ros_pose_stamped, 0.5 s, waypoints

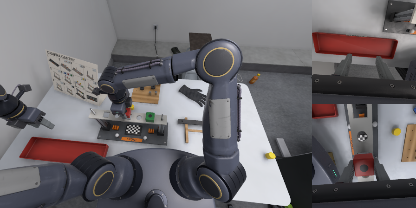R 325 149 255, 0 0 -100, 100 -9 0, 41. L 243 479 289, 0 0 -100, -9 -100 0, 54. Base. Head 0 58. Camera 41 2 786, 53 0 -85, 0 -100 0
right_pose: {position: {x: 0.3250, y: 0.1491, z: 0.2554}, orientation: {x: 0.738, y: 0.675, z: -0.001, w: 0.001}}
right_gripper: {position: 0.0411}
left_pose: {position: {x: 0.2433, y: 0.4787, z: 0.2886}, orientation: {x: 0.999, y: -0.045, z: -0.001, w: 0.000}}
left_gripper: {position: 0.0541}
base: {forward: 0.0000, left: 0.0000, turn_left: 0.000}
head: {pan: 0.002, tilt: 1.011}

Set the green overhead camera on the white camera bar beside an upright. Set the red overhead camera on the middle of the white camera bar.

right_pose: {position: {x: 0.3248, y: 0.1469, z: 0.2553}, orientation: {x: 0.738, y: 0.675, z: -0.001, w: 0.001}}
right_gripper: {position: 0.0283}
left_pose: {position: {x: 0.2436, y: 0.4769, z: 0.2887}, orientation: {x: 0.999, y: -0.045, z: -0.001, w: 0.000}}
base: {forward: -0.0001, left: 0.0000, turn_left: 0.001}
head: {pan: 0.002, tilt: 1.009}
